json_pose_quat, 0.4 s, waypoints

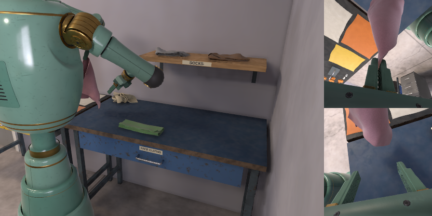R 441 -93 977, 6 70 -71, 100 -8 0, 72. L 464 104 1138, -16 34 -93, -90 -43 0, 3. Base. Camera -701 -826 1390, 87 34 -36, 37 -93 2
{"right": {"position": [0.441, -0.093, 0.977], "rotation": [0.258, -0.680, -0.626, -0.283], "gripper": 0.072}, "left": {"position": [0.464, 0.104, 1.138], "rotation": [0.104, -0.829, 0.526, 0.161], "gripper": 0.003}, "base": [0.000, 0.000, 0.000]}

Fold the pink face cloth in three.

{"left": {"position": [0.465, 0.104, 1.139], "rotation": [0.083, -0.882, 0.432, 0.169], "gripper": 0.005}}
